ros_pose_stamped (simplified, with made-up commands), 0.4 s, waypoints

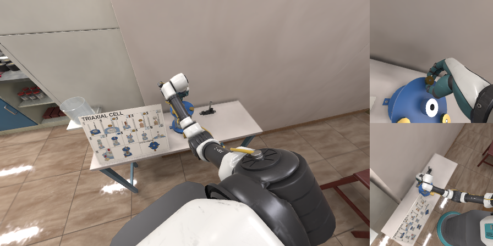R 587 -388 189, -1 1 -100, 77 -64 -1, 19, tips 14 30 123, 24 65 125, 6 63 124, -9 40 60, -21 40 55. Base. Head -35 50. Camera 58 -49 714, 52 -37 -77, -58 -81 0
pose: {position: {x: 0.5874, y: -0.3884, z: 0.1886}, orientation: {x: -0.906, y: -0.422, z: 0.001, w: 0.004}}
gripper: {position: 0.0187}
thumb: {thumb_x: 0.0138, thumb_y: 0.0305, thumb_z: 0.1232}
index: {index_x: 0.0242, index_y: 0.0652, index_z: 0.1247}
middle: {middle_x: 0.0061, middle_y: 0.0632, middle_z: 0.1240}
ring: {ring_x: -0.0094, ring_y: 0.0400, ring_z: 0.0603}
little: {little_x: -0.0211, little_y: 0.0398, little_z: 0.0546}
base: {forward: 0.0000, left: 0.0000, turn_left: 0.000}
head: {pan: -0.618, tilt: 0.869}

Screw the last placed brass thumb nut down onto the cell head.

pose: {position: {x: 0.5902, y: -0.3878, z: 0.1902}, orientation: {x: -0.981, y: -0.196, z: 0.004, w: 0.000}}
gripper: {position: 0.0246}
thumb: {thumb_x: 0.0140, thumb_y: 0.0266, thumb_z: 0.1235}
index: {index_x: 0.0241, index_y: 0.0688, index_z: 0.1247}
middle: {middle_x: 0.0056, middle_y: 0.0662, middle_z: 0.1245}
ring: {ring_x: -0.0095, ring_y: 0.0402, ring_z: 0.0604}
little: {little_x: -0.0211, little_y: 0.0399, little_z: 0.0554}
base: {forward: 0.0000, left: 0.0001, turn_left: 0.000}
